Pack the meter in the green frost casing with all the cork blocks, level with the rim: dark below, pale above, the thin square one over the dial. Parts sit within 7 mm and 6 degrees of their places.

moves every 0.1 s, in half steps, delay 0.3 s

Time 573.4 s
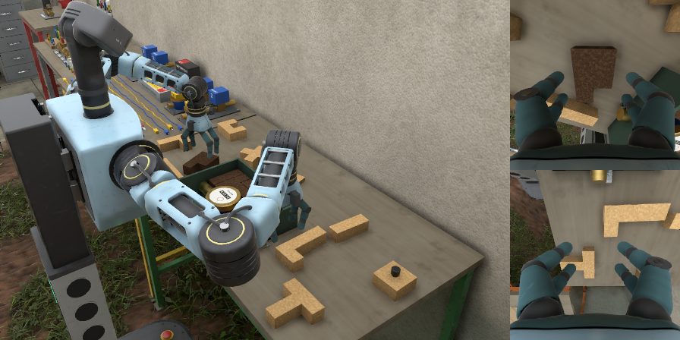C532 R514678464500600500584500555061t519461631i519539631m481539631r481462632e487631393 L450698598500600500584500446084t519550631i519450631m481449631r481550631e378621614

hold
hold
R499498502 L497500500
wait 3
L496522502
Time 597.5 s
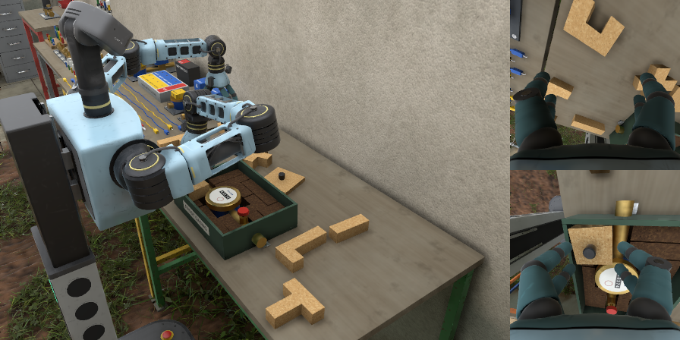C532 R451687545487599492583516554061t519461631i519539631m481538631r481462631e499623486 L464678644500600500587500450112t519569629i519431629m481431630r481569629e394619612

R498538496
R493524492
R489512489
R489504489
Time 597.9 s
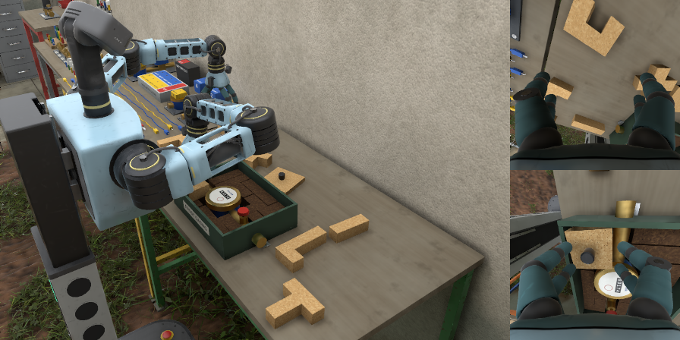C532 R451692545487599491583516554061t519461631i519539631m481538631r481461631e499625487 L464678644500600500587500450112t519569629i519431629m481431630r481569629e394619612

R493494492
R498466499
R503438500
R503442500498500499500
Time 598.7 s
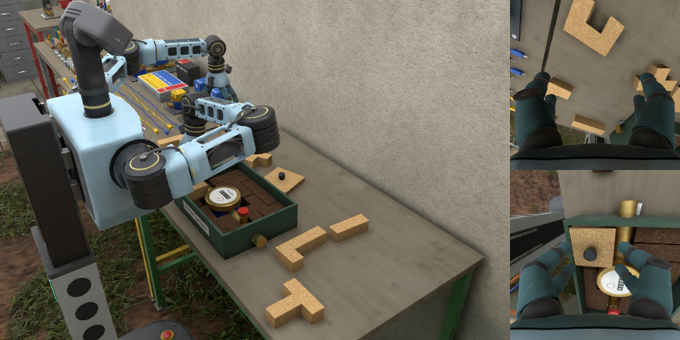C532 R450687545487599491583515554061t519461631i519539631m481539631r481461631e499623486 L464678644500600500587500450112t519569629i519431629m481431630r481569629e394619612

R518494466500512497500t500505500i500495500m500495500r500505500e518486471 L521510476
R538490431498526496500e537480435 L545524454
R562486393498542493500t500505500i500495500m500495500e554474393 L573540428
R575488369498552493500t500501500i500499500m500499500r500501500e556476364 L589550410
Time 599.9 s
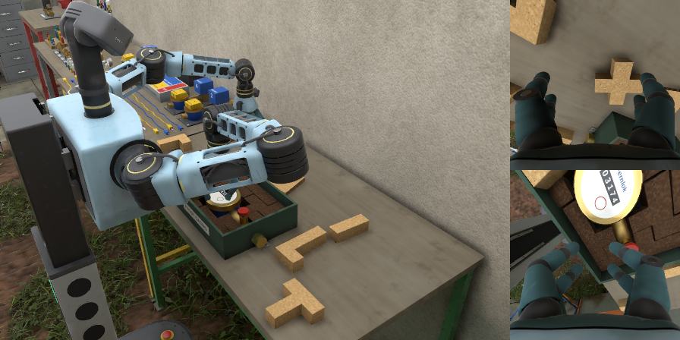C532 R475683504491600496600509499040t519471630i519527630m481527630r481473630e510618434 L492695618499600500587501450112t519569629i519431629m481431630r481569629e420627601

R605490366496556492500
R592490357498554493500
R577490347498554493500
R562490341498556493500
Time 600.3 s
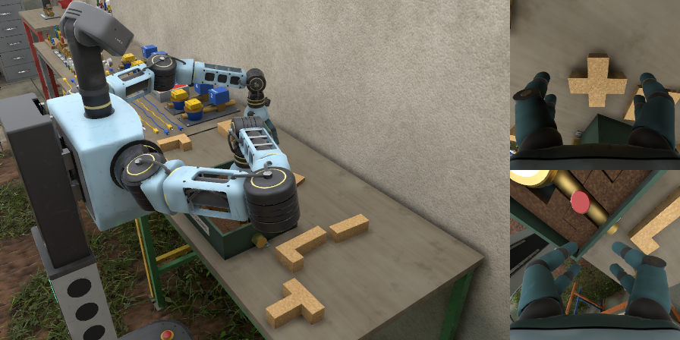C532 R492681487494600498595506470046t519469631i519531631m481531631r481469631e503623412 L498698612499600500586500450112t519569629i519431629m481431630r481569629e424628598

R547490334498558493500e366564415
R537490337498560493500e370564436
R534492354499554494500
R535494383498546496500
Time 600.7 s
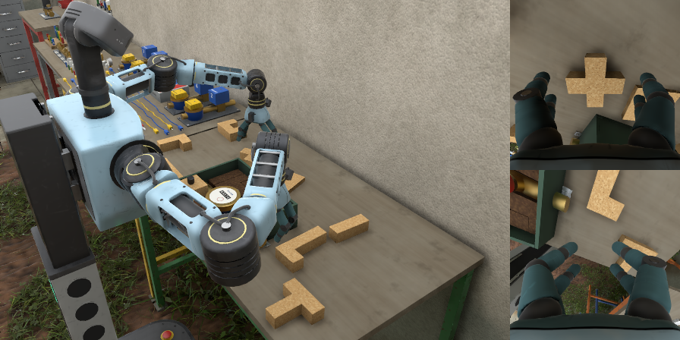C532 R506680463496600500582503442046t519469631i519531631m481531631r481469631e484632391 L499698611500600500586500450112t519569629i519431629m481431630r481569629e424629598

R527496425497530498500
hold
hold
R498498496498502499500
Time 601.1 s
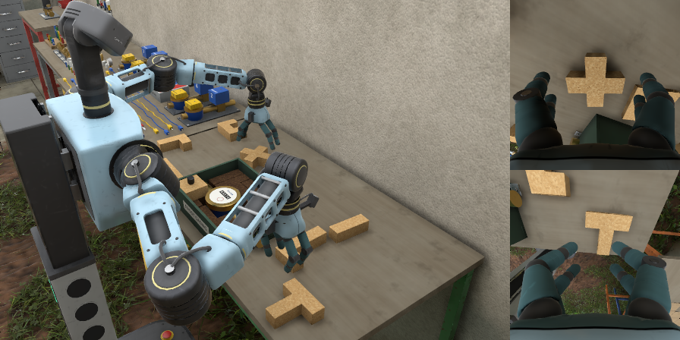C532 R513678439499600501560502420046t519469631i519531631m481531631r481469631e465641382 L499698611500600500586500450112t519569629i519431629m481431630r481569629e424629598

hold
hold
hold
hold
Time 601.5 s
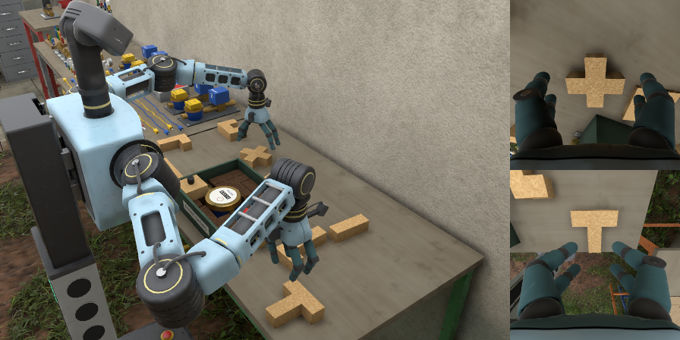C532 R515678434500600500554500416046t519469631i519531631m481531631r481469631e463641381 L499698611500600500586500450112t519569629i519431629m481431630r481569629e424629598

R498498503
R496498505
R496498505
hold
hold
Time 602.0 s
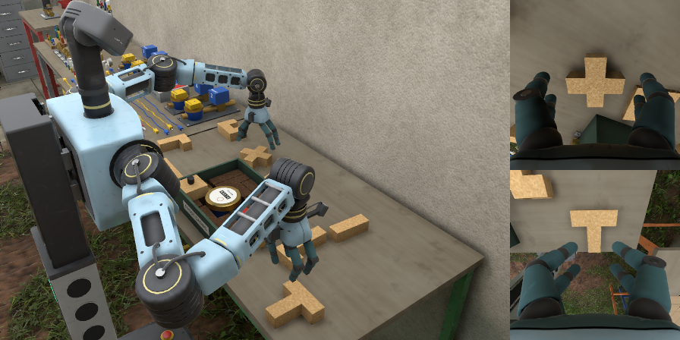C532 R515678434500600500554500416046t519469631i519531631m481531631r481469631e463642381 L499698611500600500586500450112t519569629i519431629m481431630r481569629e424629598

hold
L497524500
L498546499
L498560499
L498554499
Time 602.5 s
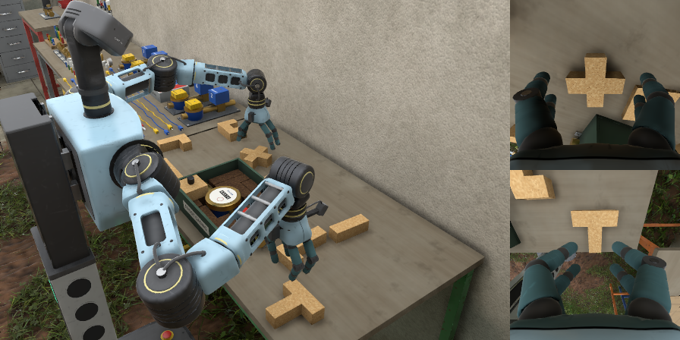C532 R515678434500600500554500416046t519469631i519531631m481531631r481469631e463641381 L499698611500600500586500450112t519569629i519431629m481431630r481569629e424629598

L497536500
hold
hold
L497500500
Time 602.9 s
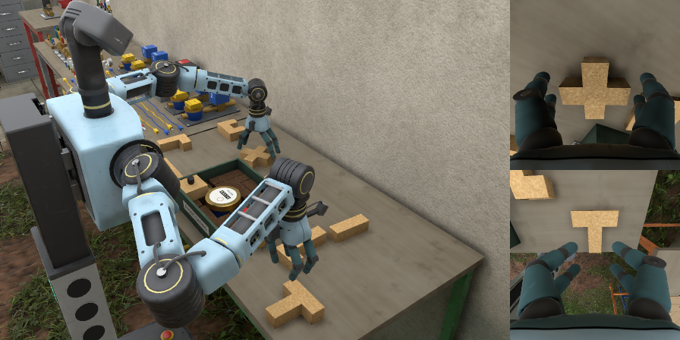C532 R515678434500600500554500416046t519469631i519531631m481531631r481469631e463641381 L499707611500600500586500450112t519569629i519431629m481431630r481569629e426633597

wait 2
Lt500489502i500511502m500511502r500488502
hold
Lt500492501m500508501
Li500502501m500502501r500498501
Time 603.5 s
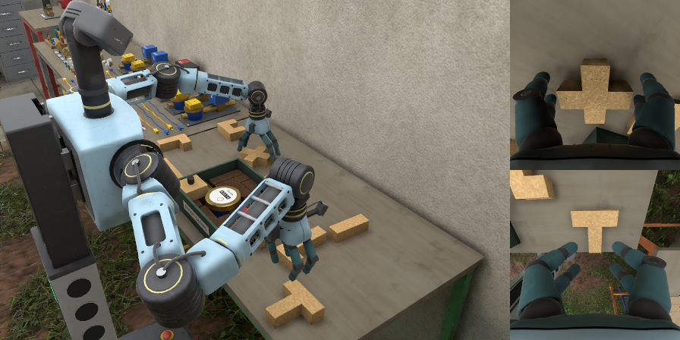C532 R515678434500600500554500416046t519469631i519531631m481531631r481469631e463641381 L499709611500600500586500450112t519569629i519431629m481431630r481569629e426634596

Lt500495502i500509503m500512504r500488504
Lt500487503i500520504m500524505r500477505
Lt500481503i500530503m500534504r500467504
Lt500481501i500531500m500539503r500462503
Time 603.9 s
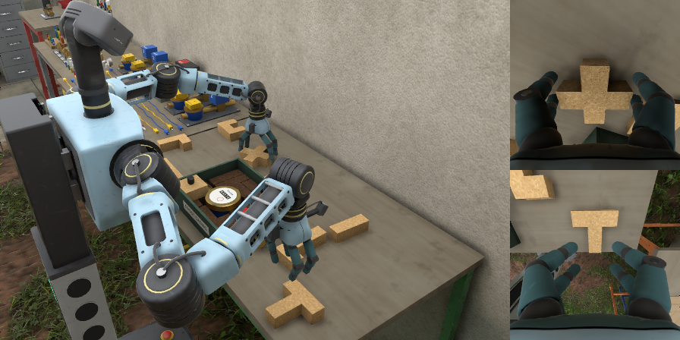C532 R515678434500600500554500416046t519469631i519531631m481531631r481469631e463641381 L499709611500600500586500450101t519558631i519441632m481436631r481563631e426634596

Lt500489500i500520499m500537503r500464503
Lt500516497i500477496m500505500r500495500
Lm500506500
Lm500507500r500493500
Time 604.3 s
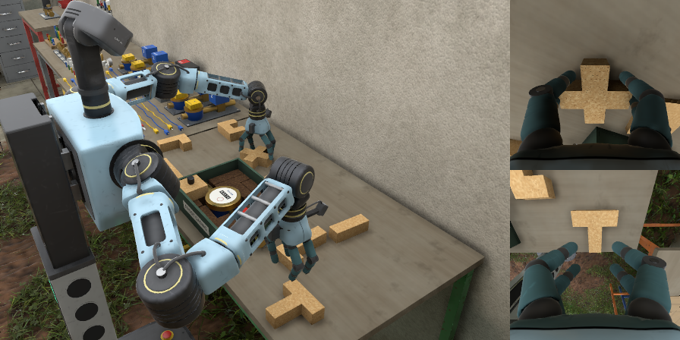C532 R515678434500600500554500416046t519469631i519531631m481531631r481469631e463641381 L499709611500600500586500450049t519538634i519472634m481438631r481562631e426634596

Lm500509501r500491501
Lm500509501r500490501
Lm500510502r500489502
Lm500512502r500488502
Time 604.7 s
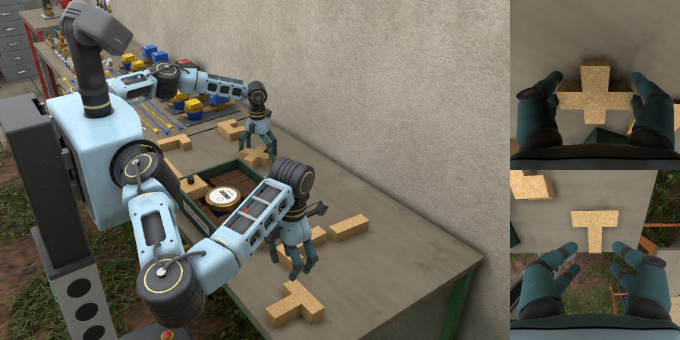C532 R515678434500600500554500416046t519469631i519531631m481531631r481469631e463641381 L499709611500600500586500450095t519557631i519446632m481437630r481563630e426634596

Lm500513503r500488503
Lm500514503r500487503
Lm500515503r500486503
Lm500516504r500485504
L496492499m500517504r500484504
L497462498m500517504r500483504
L497428490m500518504r500481504
L499398462500506500500m500519504r500480504e491436505
L500388424500512500500m500520504r500479504e488428503
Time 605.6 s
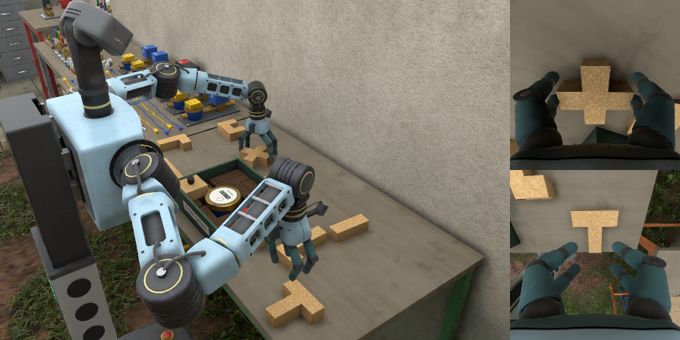C532 R515678434500600500554500416046t519469631i519531631m481531631r481469631e463641381 L499708611500600500586500450098t519557631i519443631m481438629r481563629e426634596

L501396387500518500500m500521504r500479504
L501414364499522502500m500522504r500478504
L503444348499524502500m500523504r500477504
L503470338499526502500m500524504r500476504
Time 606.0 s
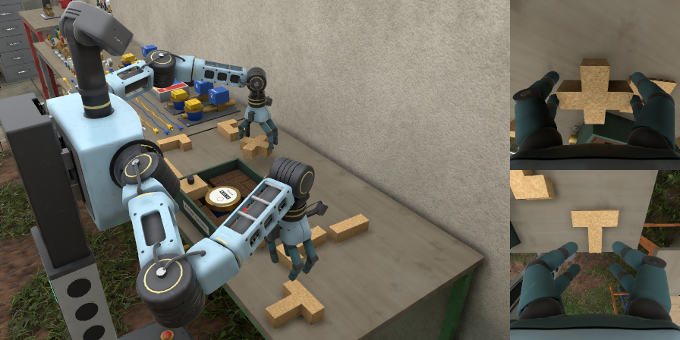C532 R515678434500600500554500416046t519469631i519531631m481531631r481469631e463641381 L499693604500600500584500446099t519557631i519443631m481438630r481562630e424625598

L505486332497528500500m500525504r500475504
L503492331497528500500m500526504
L505492330497528500500m500527504r500474504
L503494331498528499500m500528504r500473504
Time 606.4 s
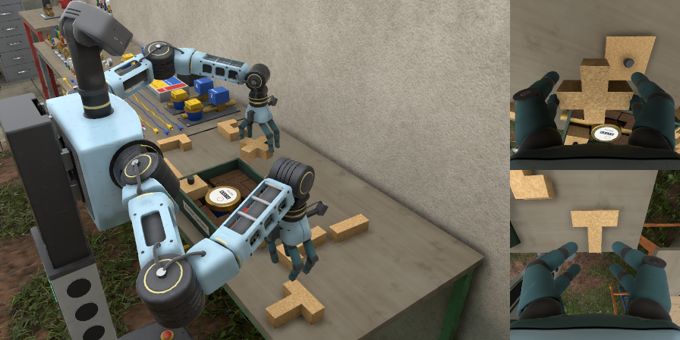C532 R515678434500600500554500416046t519469631i519531631m481531631r481469631e463641381 L500683579500600501576500435099t519557631i519443631m481438630r481562630e425618595

L503494331498526499500m500528504r500472504
L502498340498526499500m500529504r500471504e551494418
L500508372498520499500m500530503r500470503
L501516410498514499500m500531503r500469503
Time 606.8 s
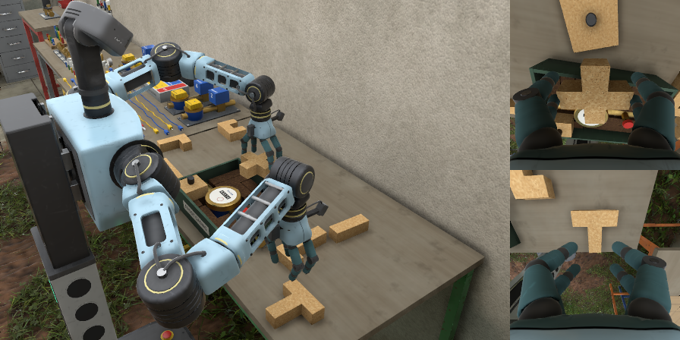C532 R515678434500600500554500416046t519469631i519531631m481531631r481469631e463641381 L502682551500600500565500424099t519557631i519443631m481438630r481562630e433616587

L499520452497508500500m500532503r500468503
L497516480r500467503
L498510496m500533503r500466503
Lm500534503
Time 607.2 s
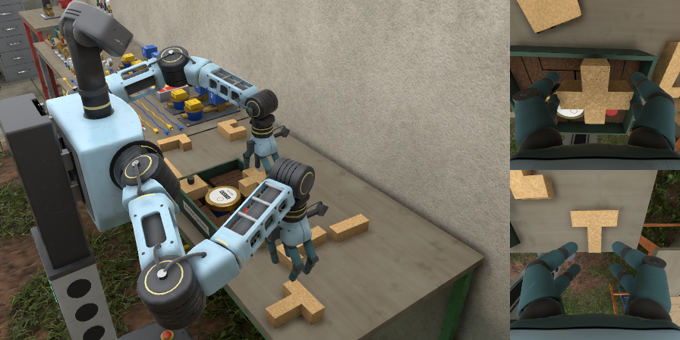C532 R515678434500600500554500416046t519469631i519531631m481531631r481469631e463641381 L503684530500600500556500417099t519558631i519443631m481438630r481562630e440616575

Lm500535502r500465502
Lm500536502r500464502
Lr500463502
Lm500537502r500462502
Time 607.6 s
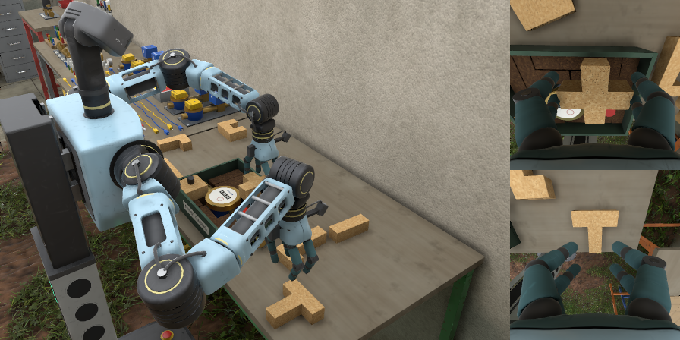C532 R515678434500600500554500416046t519469631i519531631m481531631r481469631e463641381 L503686529500600499555500417099t519558631i519443631m481438630r481562630e441617573

Lm500538502
L496498502m500539502r500461502
Lr500460501
L496498502m500540501r500459501
Lm500541501
Lm500542501r500458501
Lm500543501
Lr500457500
Lm500544500
L496514502r500456500
L493542500503502500500
L493560500m500545500r500455500
L496562499
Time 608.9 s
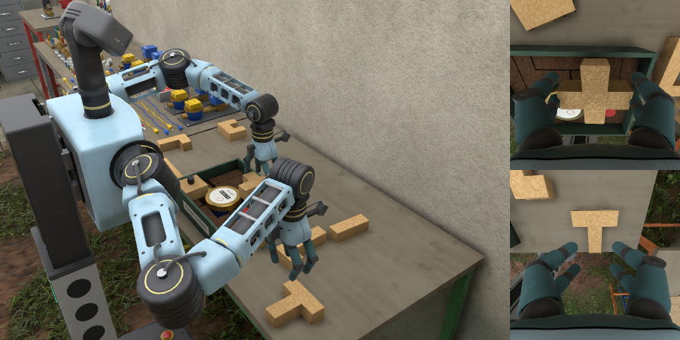C532 R515678434500600500554500416046t519469631i519531631m481531631r481469631e463641381 L503686529500600499555499417099t519558631i519443631m481438630r481561630e441617573

L498546499m500546500
L497526500r500454500
hold
Lm500547500r500453500
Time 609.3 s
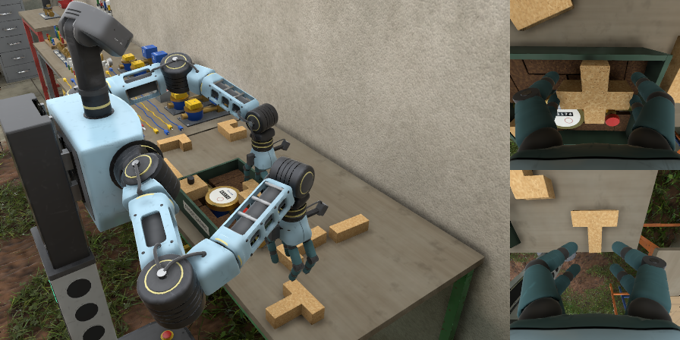C532 R515678434500600500554500416046t519469631i519531631m481531631r481469631e463641381 L502694529500600501554500416099t519558631i519443631m481438630r481561630e442621573

hold
Lm500548500r500452500
Lt500507500i500498501m500517504r500483504
Lt500510499i500497501m500498501r500502501
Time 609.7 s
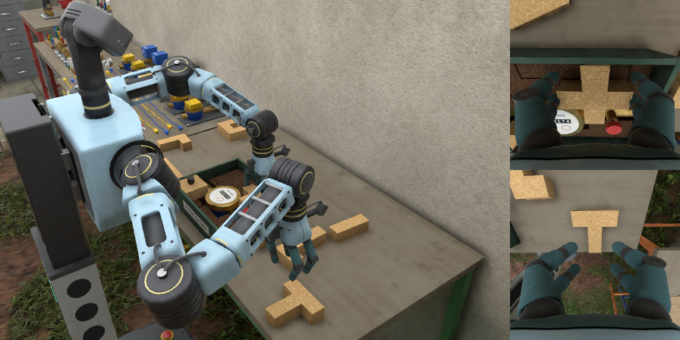C532 R515678434500600500554500416046t519469631i519531631m481531631r481469631e463641381 L502697529500600501554500416099t519558631i519443631m481438630r481561630e442622573

Lt500509499i500497501m500500502r500500502
Li500495499
Li500494499m500500501r500500501
Li500493499m500497500r500503500
Lm500494498r500506498
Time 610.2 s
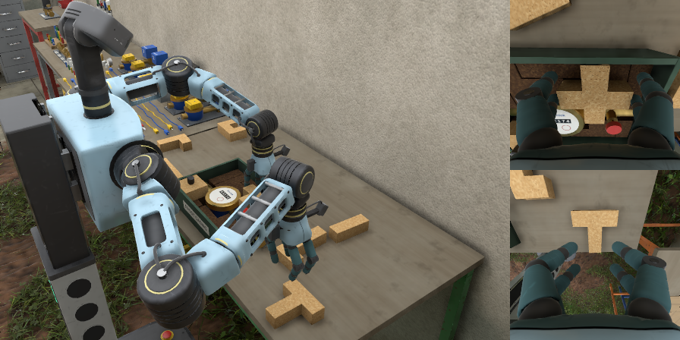C532 R515678434500600500554500416046t519469631i519531631m481531631r481469631e463641381 L502697529500600500554500416110t519566630i519440632m481436631r481564630e442622573

Li500497499m500497498r500503498
Lm500499499r500501499
hold
hold
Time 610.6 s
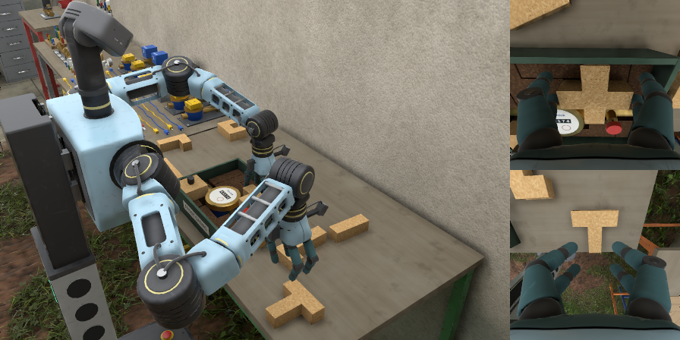C532 R515678434500600500554500416046t519469631i519531631m481531631r481469631e463641381 L502697529500600501554501416112t519568630i519433631m481433631r481567631e442622573

hold
L499466502m500499500r500501500
L499438502
L497438500
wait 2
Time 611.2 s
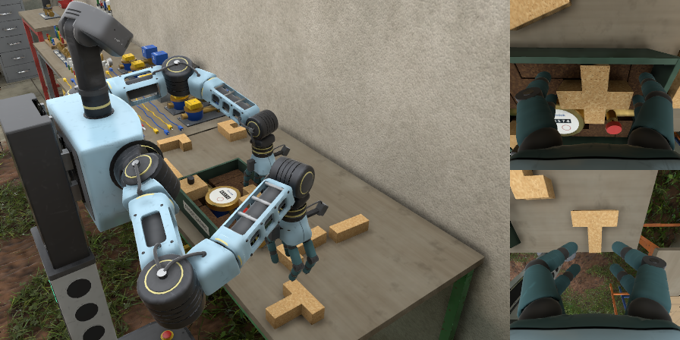C532 R515678434500600500554500416046t519469631i519531631m481531631r481469631e463641381 L502695529500600501554501416112t519568630i519432630m481432630r481568630e442620573

hold
hold
hold
R491538498 L486496532500490500500t500488501i500512501m500513502r500488502
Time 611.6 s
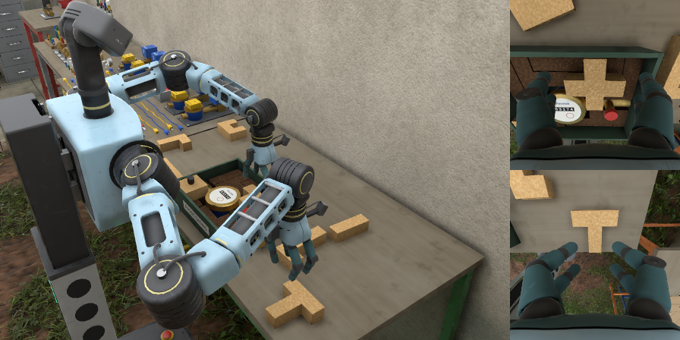C532 R515678434500600500554500416046t519469631i519531631m481531631r481469631e463641381 L502688529500600501554500416112t519568630i519432630m481431630r481569630e441618573

R486578495 L473494565500478500500
R485602493 L457490606500464500500t500487501i500512501m500510501r500489501
R484596495 L445488627500456500500t500488500i500512500m500512500r500488500
R488570496 L440486641500450500500t500488500i500511500m500511500r500489500
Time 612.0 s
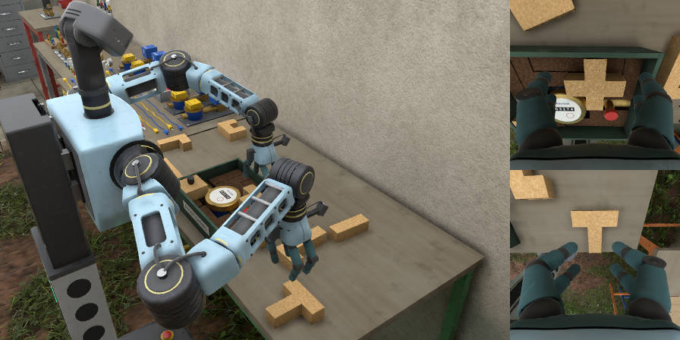C532 R515679434500600500554500416046t519469631i519531631m481531631r481469631e463641381 L502688530500600501555501417112t519566631i519434630m481433630r481567630e441618574

R492542497 L438486647499450502500t500489500i500511500m500511500r500489500
R495520496 L437486648499448502500t500489500i500511500m500511500r500489500e412482579
L437488648499448502500t500489500i500511500m500511500r500489500
R497500500 L437488648502448501500t500489500i500511500m500511500r500489500
